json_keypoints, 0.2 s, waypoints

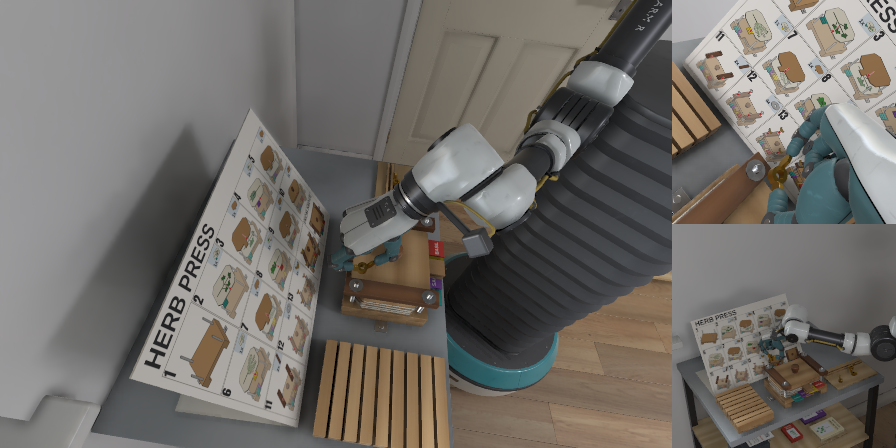R 600 -269 142, -1 1 -100, 86 -52 -1, 21, tips 16 22 107, 17 71 108, 7 45 63, -10 43 56, -22 41 51. Base. Camera 841 -142 608, -46 -37 -80, -70 71 8
{"arm": {"points": [601.3, -270.9, 262.2, 583.0, -258.6, 142.5, 618.0, -279.7, 142.0], "thumb": [16.5, 21.8, 106.7], "index": [16.8, 70.7, 107.6], "middle": [6.7, 44.6, 62.6], "ring": [-9.9, 42.5, 56.0], "little": [-21.9, 41.5, 51.2]}, "base": [0.0, 0.0, 0.000]}

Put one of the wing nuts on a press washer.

{"arm": {"points": [614.0, -267.1, 259.2, 602.9, -258.5, 139.3, 625.2, -271.8, 139.1], "thumb": [16.7, 29.2, 104.2], "index": [18.1, 62.5, 104.9], "ring": [-9.9, 42.7, 55.6], "little": [-21.6, 41.5, 51.2]}, "base": [-0.2, -0.1, 0.000]}
